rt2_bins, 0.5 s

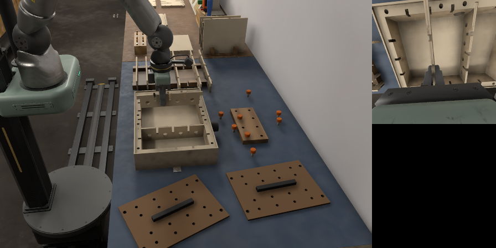R 456 -173 857, 0 0 -100, -1 -100 0, 5. Base. Camera 397 -1096 1458, 12 79 -60, 99 -14 1

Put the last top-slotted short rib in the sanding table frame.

0 127 127 125 128 128 126 255 128 128 128
